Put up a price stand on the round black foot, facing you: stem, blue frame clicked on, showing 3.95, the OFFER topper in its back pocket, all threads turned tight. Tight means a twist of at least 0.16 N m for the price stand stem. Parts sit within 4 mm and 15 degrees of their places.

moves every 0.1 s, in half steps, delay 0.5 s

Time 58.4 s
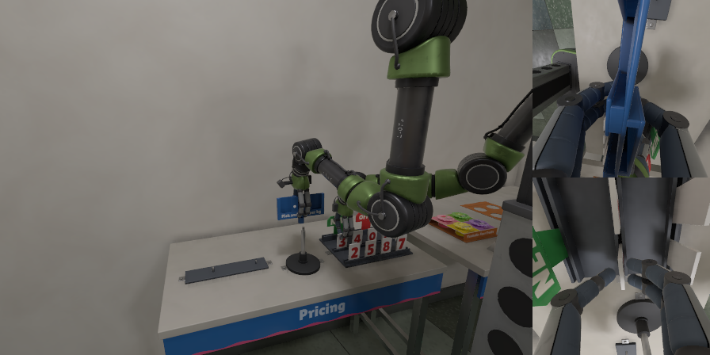C517 R575630487500600500527500404013t500484645i512515647m488515647e650553425 L531598467503599489473511596005t500511644i512489647m488489646e575561382

L504504498504498502500
L504508496508498503500
L504514496
L502516496
L502516496
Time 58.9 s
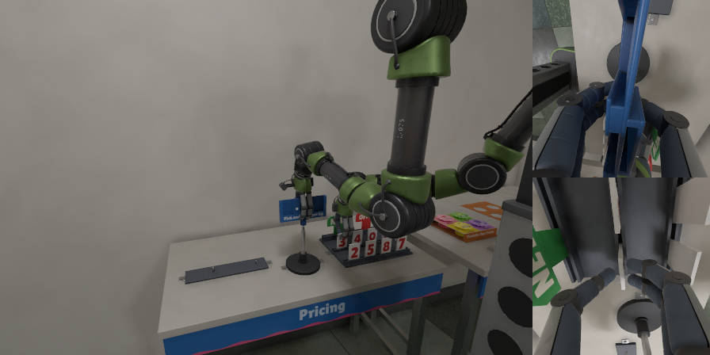C517 R575630487500600500527500404013t500484645i512515647m488515647e650553425 L533600467503599489473511596005t500511644i512489647m488489646e575561381

L502514498
hold
hold
hold
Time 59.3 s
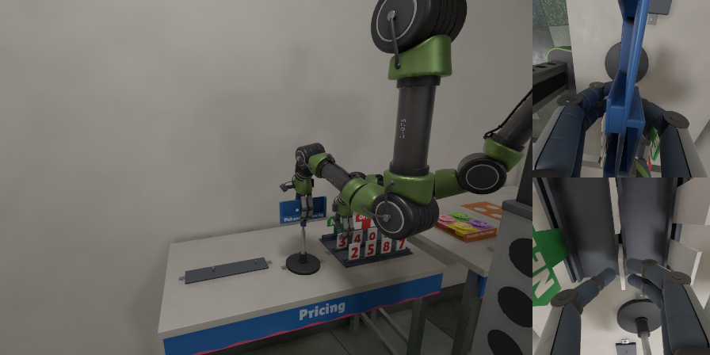C517 R575630487500600500527500404013t500484645i512515647m488515647e650553425 L533601466502600492472508596005t500511644i512489647m488489646e576561379

L502498498
hold
hold
Lt500470482m500528483
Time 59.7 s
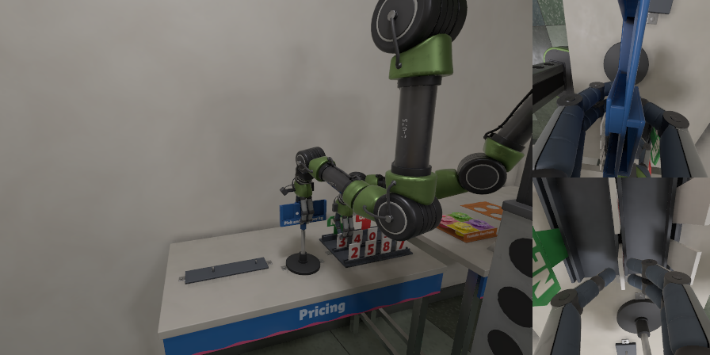C517 R575630487500600500527500404013t500484645i512515647m488515647e650553425 L533604466502600493472508596005t500511644i512489647m488489646e577561378

L502500500
L502506500
L502514500
L502524498
L504530498
L504536498
L502540498t500469479i500529484m500527485
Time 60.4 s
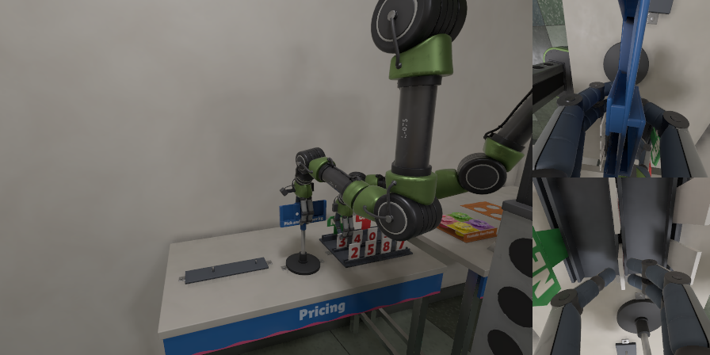C517 R575630487500600500527500404013t500484645i512515647m488515647e650553425 L533604466502600493472508596005t500511644i512490647m488489646e577561378

L502540498
hold
hold
Lt500470482m500528487
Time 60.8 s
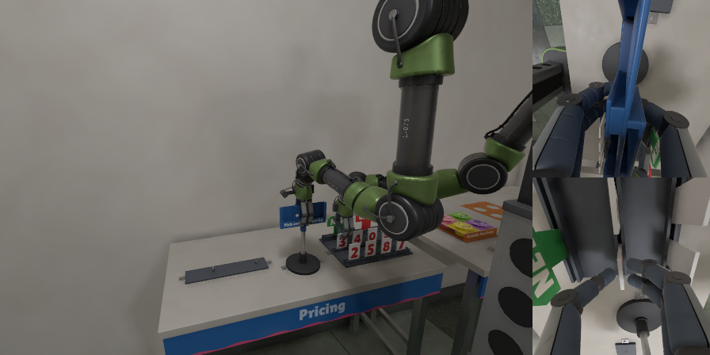C517 R575630487500600500527500404013t500484645i512515647m488515647e650553425 L533606466501600493472507596004t500511644i512489646m488489646e577561378

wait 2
L502532496
L502526496
L502514496
L502504496
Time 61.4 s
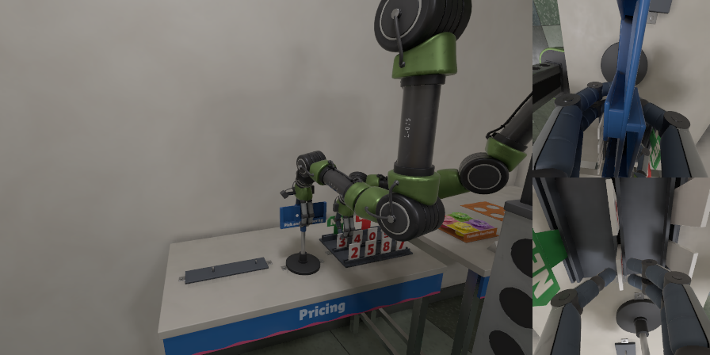C517 R575630487500600501527501404013t500484645i512515647m488515647e650553425 L533606467501600494472506596005t500510642i512488646m488488645e577561378

L502498496
L502494498
L504494498
L504494498
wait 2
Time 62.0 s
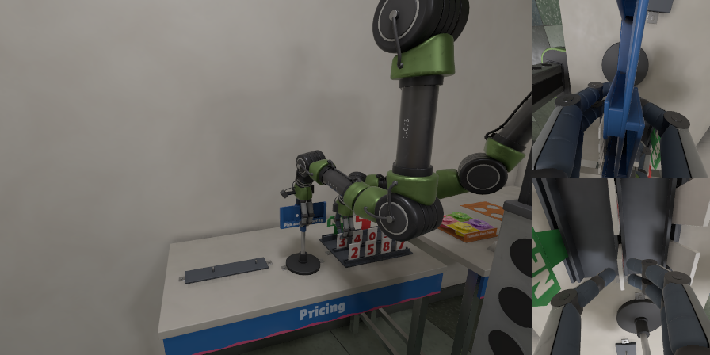C517 R575630487500600500527500404013t500484645i512515647m488515647e650553425 L533606466502600493472507596005t500511643i512489646m488488646e577561378

R504500498t500504500i500496500m500496500 L502498498t500475486i500522489m500521490
R506502497i500495500m500495500 Lt500491496i500508497m500507497
Rt500505500i500495500m500495500 Lt500501500i500499500m500499500
Rt500505500i500495500m500495500 Lt500502500i500498500m500498500
Rt500505500i500495500m500495500 L502498498504500502500t500503500i500497500m500497500
Rt500500501i500495500m500495500 L504498498508500503500t500503500i500496500m500496500
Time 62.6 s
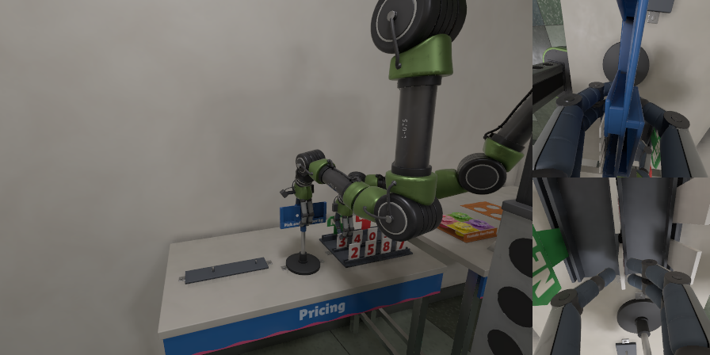C517 R575630487500600500527500404013t500484645i512515647m488515647e650553425 L533606466502600493472508596005t500511643i512489646m488489646e577561378

Rt500503499i500497499m500497499 L504496498510502503500t500514501i500486500m500487500
R504498498t500508496i500494497m500494497 L506492497512502503500t500512501
R504490498t500514493i500492495m500492495 L504482498i500490500
R502478498i500491495m500491495 L504470498t500504501i500496500
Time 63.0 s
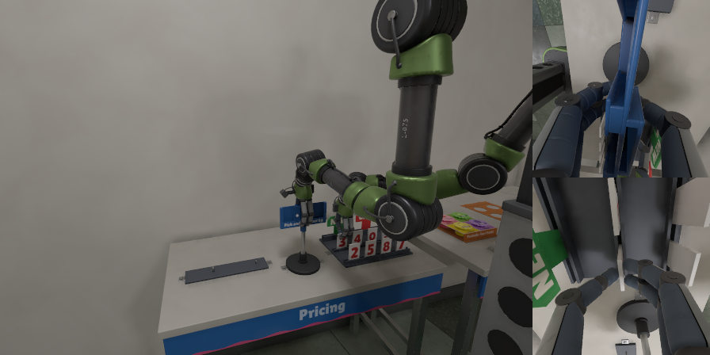C517 R575631487500600500527500404003t500489645i512510647m488510647e650553425 L533606466502600493472507596009t500513644i512487647m488487647e577561378

R502454500t500513494i500490496m500490496 L504448498
R502430500 L502420500
R502404500 L500392498
R500384498498500500500 L494376497
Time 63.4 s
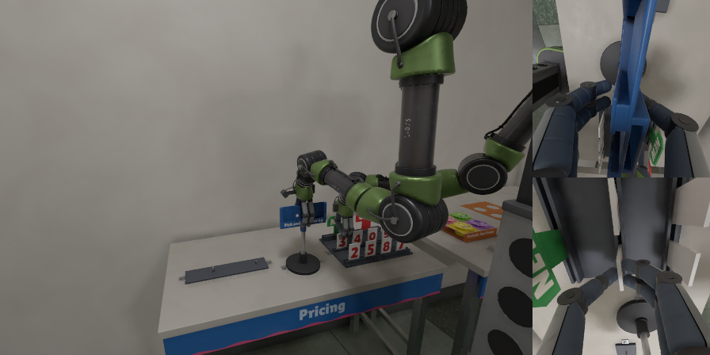C517 R575630487500600500527500404001t500490646i512508647m488508647e650553424 L533605466500600499473501596033t500525645i512475647m488476647e579560375

R495372494 L463386488
R489366491 L428408479500500500500
R479366488496500498500 L394436471
R468368483 L376456466
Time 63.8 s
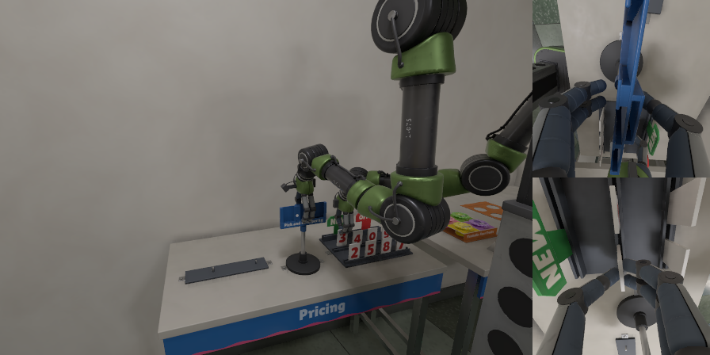C517 R575624487500600500527500404000t500491645i512508647m488508647e652554424 L533598466500600500473500596037t500528646i512473647m488473647e578560375

R460370480494500499500 L368466463
R453376477494500499500 L366470464
R443384472494500499500 L364470464
R430396467494500499500 L366472464
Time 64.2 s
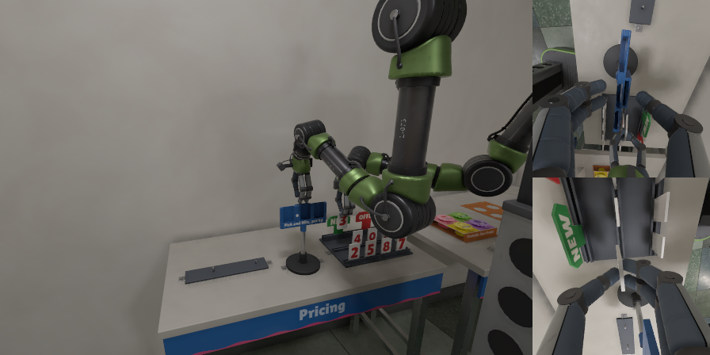C517 R575605487500600500527500404000t500491645i512508647m488508647e652554423 L528579465500600500473500596037t500528646i512473647m488473647e575561382

R411424459 L366472464
R394454451 L365472462
R384482446 L365470462
R379496442 L368470463
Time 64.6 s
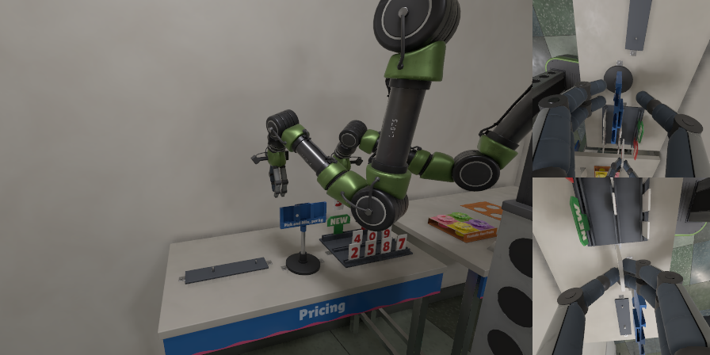C517 R567581483500600497527497404000t500491645i512508647m488508647e642549427 L504572459501600500473500596037t500528646i512473647m488473647e562560393

R379502442 L378472466
R384504444 L394476471
R394504449 L421482476
R409502455 L448486483
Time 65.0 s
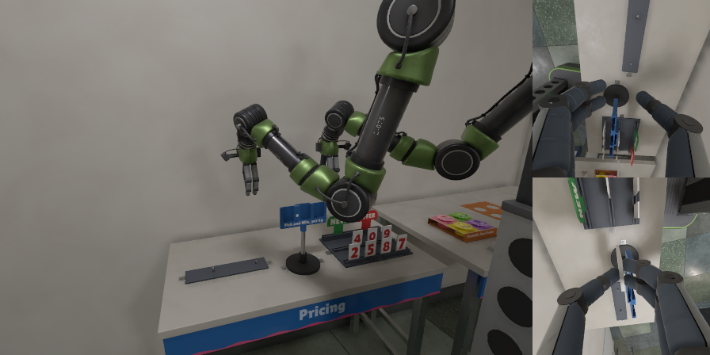C517 R552569477501600494527494404000t500491645i512508647m488508647e628540428 L481568453501600500473500596037t500528646i512473647m488473647e547556399

R434500467 L473490491
R457500476
R478500486
hold
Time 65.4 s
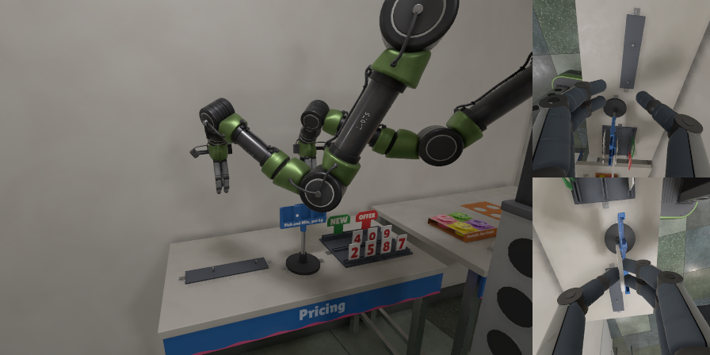C517 R534570469502600494527494404000t500491645i512508647m488508647e617531427 L463565449501600500473500596037t500528646i512473647m488473647e536551401

hold
hold
hold
R504502500496500498500
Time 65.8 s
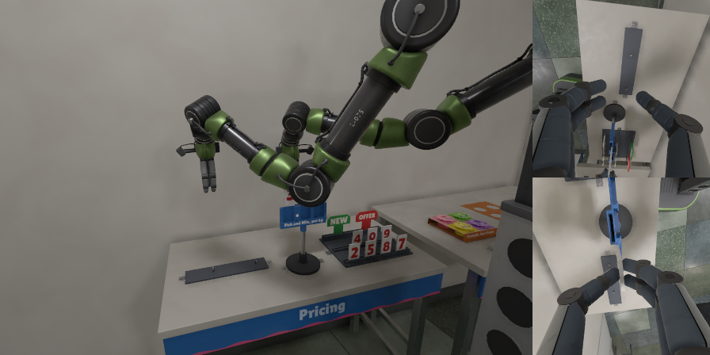C517 R520571463502600494527494404000t500491645i512508647m488508647e607519425 L455563447500600500473500596037t500528646i512473647m488473647e530549401

R504506500494502497500
R504512500
R502516500
R504528500
R504542498
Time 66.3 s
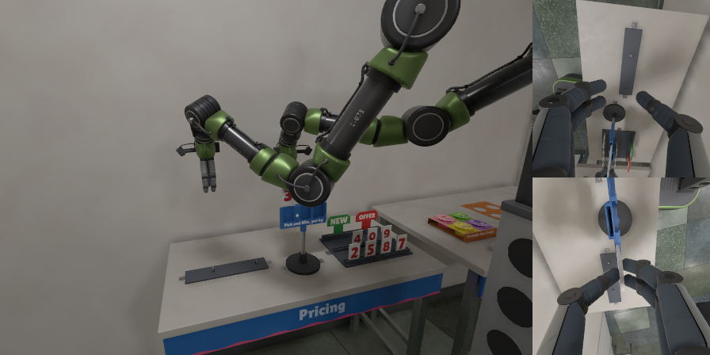C517 R519571462501600494527494404000t500491645i512508647m488508647e607519425 L455563447500600500473500596037t500528646i512473647m488473647e530549401

R504554498
R504560498
R504550498
R504536498
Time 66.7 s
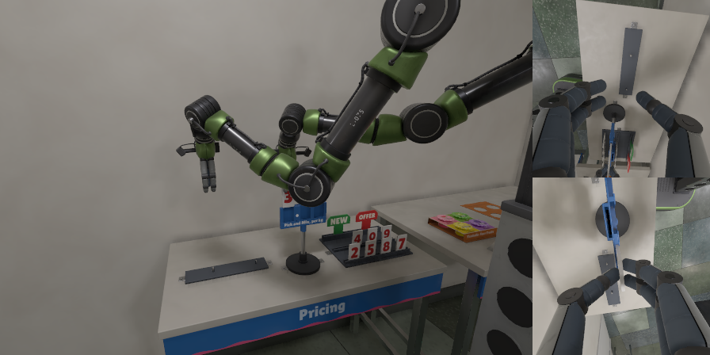C517 R519573462503600491526491404000t500491645i512508647m488508647e606517426 L455563447500600500473500596037t500528646i512473647m488473647e531549401

R504518498
hold
hold
hold
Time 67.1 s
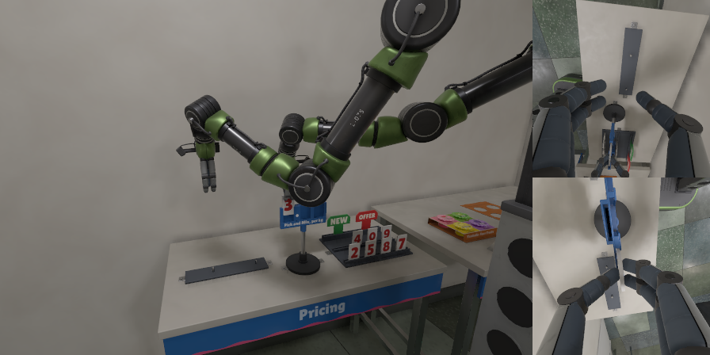C517 R519582462503600491526491404000t500491645i512508647m488508647e605516426 L455563447500600500473500596037t500528646i512473647m488473647e531549401

hold
Rt500511495i500489495m500489495
hold
R506496499
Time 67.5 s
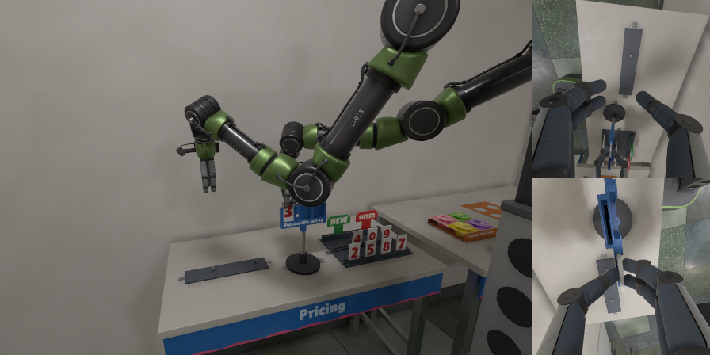C517 R519586462503600491526491404000t500491645i512508647m488508647e605516426 L455563447500600500473500596037t500528646i512473647m488473647e531549401

hold
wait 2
Rt500509497i500492497m500492497
R504496498t500503499i500497499m500497499
Rt500499500i500501500m500501500
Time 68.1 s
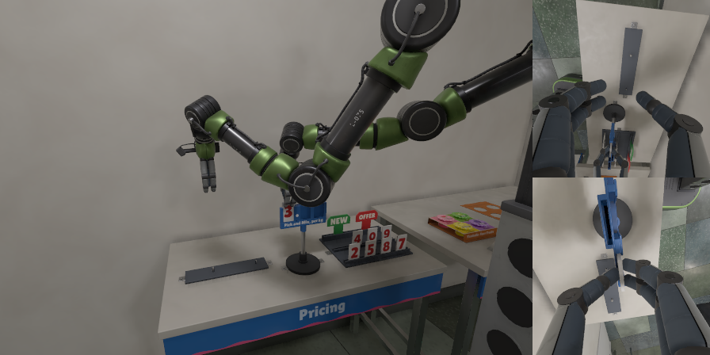C517 R519586463503600491526491404000t500491645i512508647m488508647e605516426 L455563447500600500473500596037t500528646i512473647m488473647e531549401

R504492498t500498500i500502500m500502500
R504484498t500497500i500503500m500503500
R506474497t500496500i500504500m500504500
R520462502t500495500i500505500m500505500
R541456508502498500500t500497500
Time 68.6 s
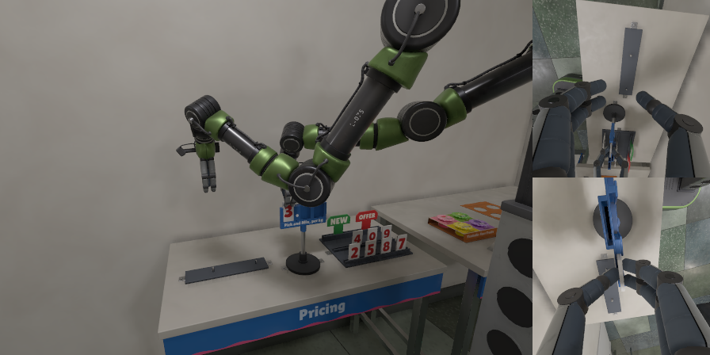C517 R519585463503600491526491404001t500490645i512508647m488508647e605516426 L455563447500600500473500596037t500528646i512473647m488473647e531549401

R574466521504500502500
R605482527506500501500
R626496533506500501500
R636502536506500501500
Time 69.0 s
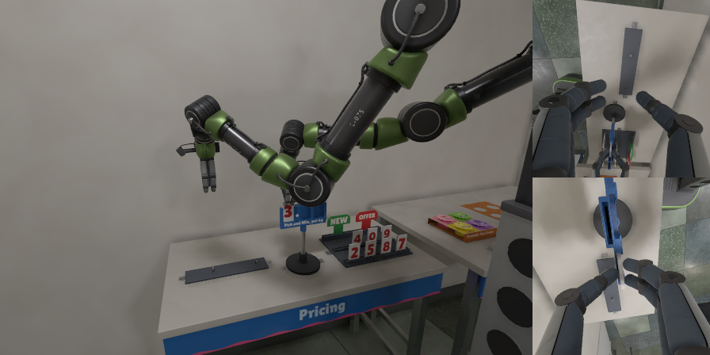C517 R519584463503600492526491404006t500487645i512511647m488511647e605517426 L455563447500600500473500596037t500528646i512473647m488473647e531549401

R637506538506500501500
R637508538506500501500
R633514539506500501500
R631524541506500499500
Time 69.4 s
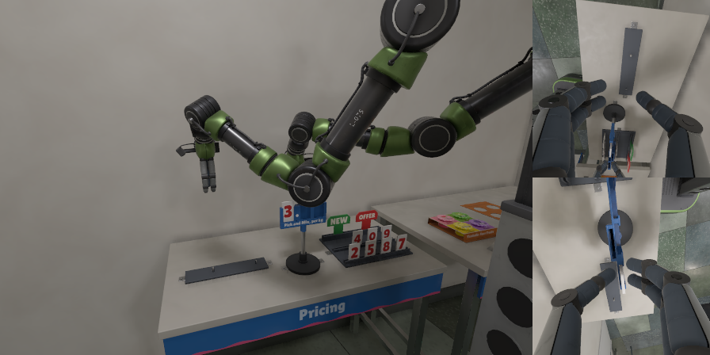C517 R528578465502600493526493404013t500484645i512515647m488515647e615529426 L455563447500600500473500596037t500528646i512473647m488473647e531549401

R627536543504500500500 L502498498
R623546544
R619554546
R619558546
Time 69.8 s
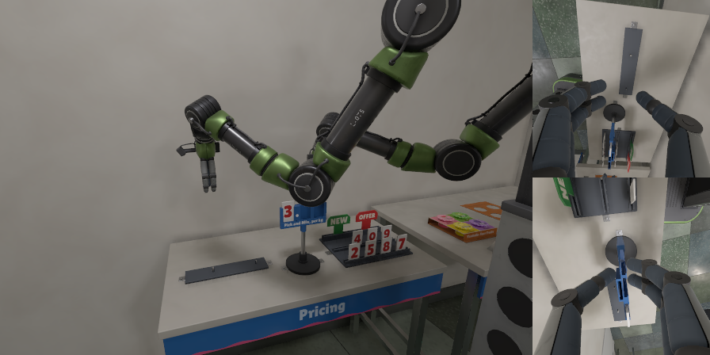C517 R550579472500600497527497404013t500484645i512515647m488515647e632544424 L455563447500600500473500596037t500528646i512473647m488473647e530549401

R617560546
R617560544
R617558544
R617558544
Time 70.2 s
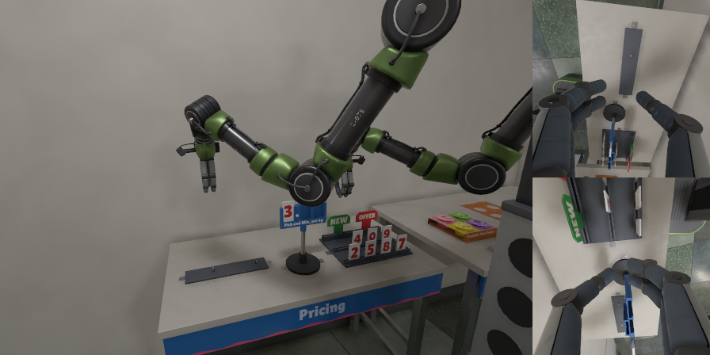C517 R571584479500600499527500404013t500484645i512515647m488515647e649553422 L455563447500600500473500596037t500528646i512473647m488473647e530549401

R617558546
R617560544
R615566543
R607572541
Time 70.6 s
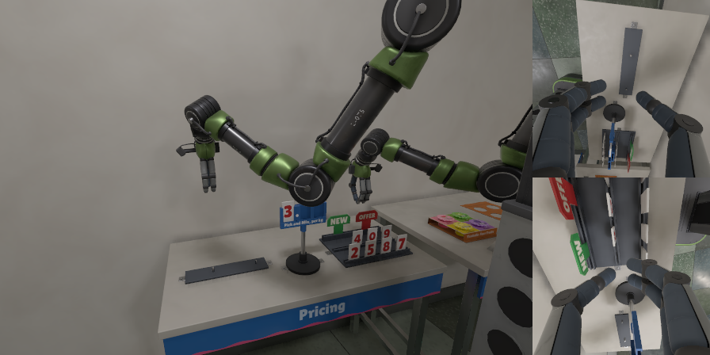C517 R593595488500600499527499404013t500484645i512515647m488515647e665558418 L455563447500600500473500596037t500528646i512473647m488473647e530549401

R584582532
R559592522
R531588511
R514578503
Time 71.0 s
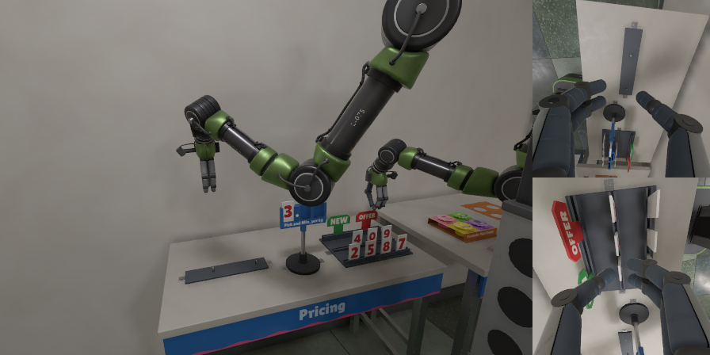C517 R612605496500600499527499404013t500484645i512515647m488515647e674560414 L455563447500600500473500596037t500528646i512473647m488473647e530549401

R506560499
R504542498
R502524498
hold
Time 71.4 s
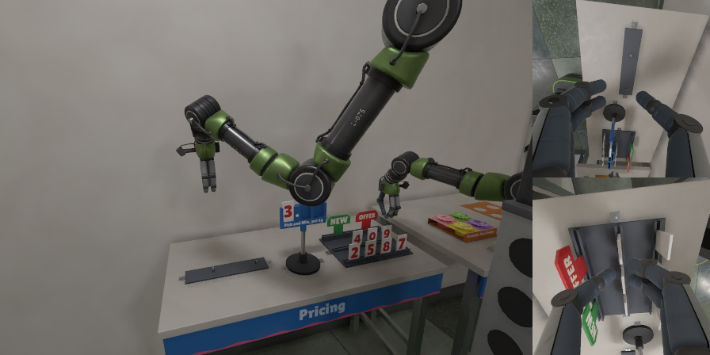C517 R624617501500600499527499404013t500484645i512515647m488515647e677560412 L455563447500600500473500596037t500528646i512473647m488473647e530549401

hold
R502500500
hold
hold
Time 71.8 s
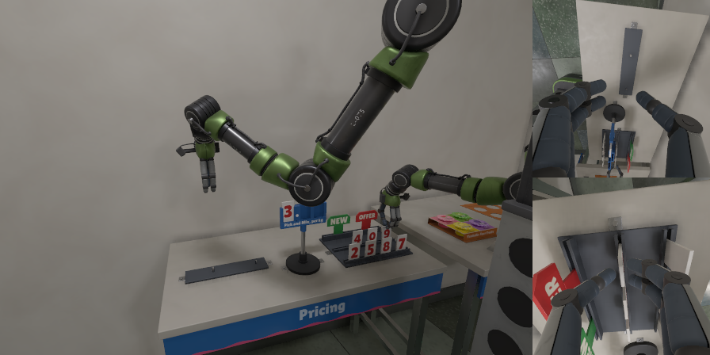C517 R626629501500600499527499404013t500484645i512515647m488515647e677560413 L455563447500600500473500596037t500528646i512473647m488473647e530549401

hold
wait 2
R500500498
hold
hold
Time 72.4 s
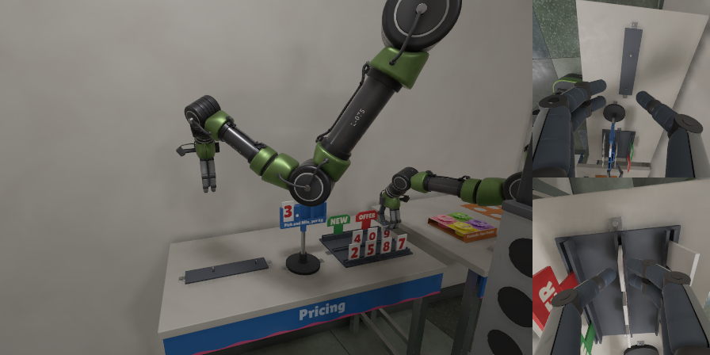C517 R626630501500600500527500404013t500484645i512515647m488515647e677560413 L455563447500600500473500596037t500528646i512473647m488473647e530549401

R502498500
R502498500
hold
Rt500505500i500494500m500494500
R502500498502498500500
R500500498t500505500i500494500m500494500
Rt500505500i500494499m500494499
Rt500505500i500494499m500494499
Rt500503499i500497499m500497499
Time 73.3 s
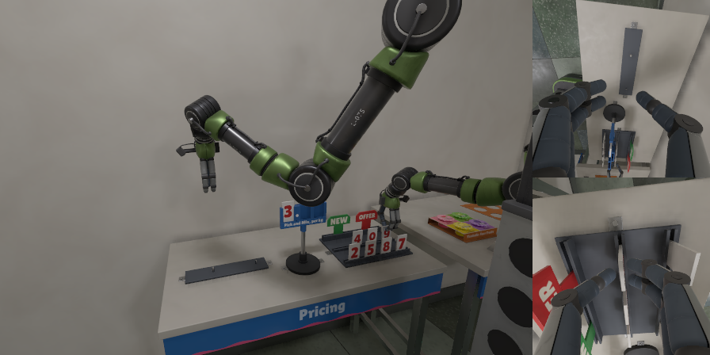C517 R626630501500600500527500404013t500484645i512515647m488515647e677560413 L455563447500600500473500596037t500528646i512473647m488473647e530549401

Rt500508496i500494497m500494497
Rt500512493i500490495m500491495
R502494498t500512493m500490495
R502482498t500512494i500489496m500489496
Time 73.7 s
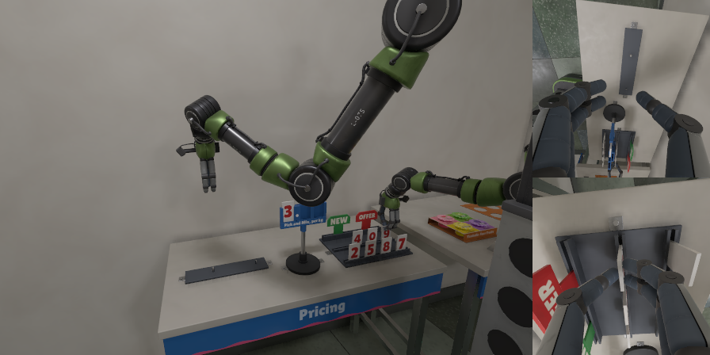C517 R626630501500600500527500404002t500489646i512509647m488509647e677560413 L455563447500600500473500596037t500528646i512473647m488473647e530549401

R502460498m500490496
R504434498
R502406498
R500382498
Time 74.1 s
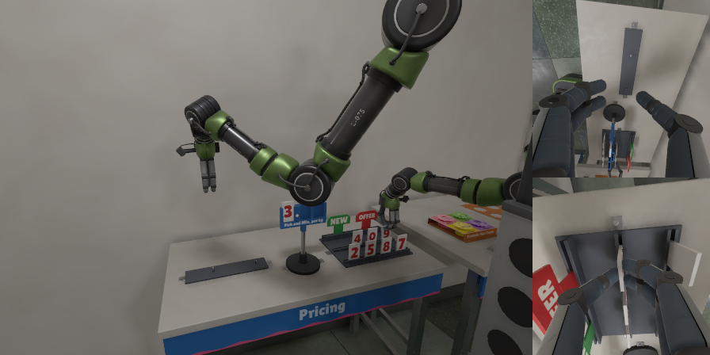C517 R626630501500600500527500404000t500491645i512508647m488508646e677560413 L455563447500600500473500596037t500528646i512473647m488473647e530549401

R485370493
R464370484498500500500
R435384472
R410402463496500500500
